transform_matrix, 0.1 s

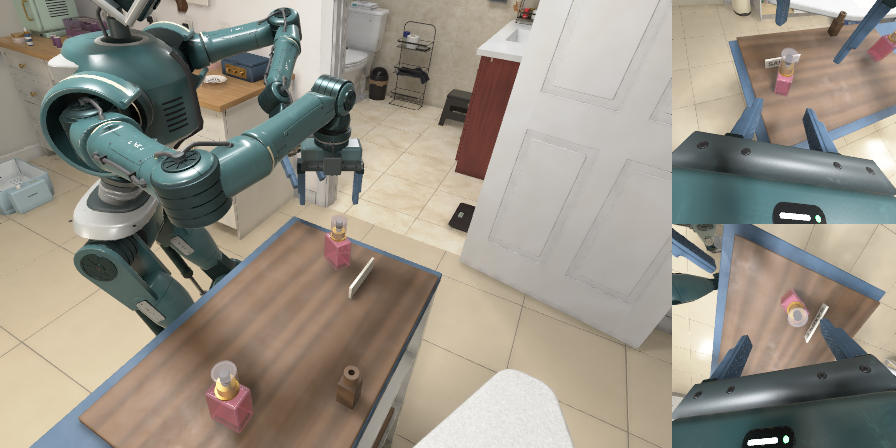R 458 -215 186, 0 0 -100, 100 6 1, 96. L 414 -100 160, 40 -66 -63, -87 -50 -2, 57. Base. Camera 428 -904 637, 6 80 -60, 100 -3 5
right matrix: -0.061 0.998 0.005 0.458 0.998 0.061 0.004 -0.215 0.004 0.005 -1.000 0.186; gripper: 0.096
left matrix: 0.302 -0.866 0.399 0.414 -0.558 -0.500 -0.662 -0.100 0.773 -0.022 -0.634 0.160; gripper: 0.057
base: 0.000 0.000 0.000

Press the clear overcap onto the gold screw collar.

right matrix: -0.061 0.998 0.000 0.427 0.998 0.061 0.003 -0.217 0.003 0.000 -1.000 0.205; gripper: 0.110
left matrix: 0.303 -0.866 0.399 0.415 -0.558 -0.500 -0.662 -0.100 0.773 -0.022 -0.634 0.160
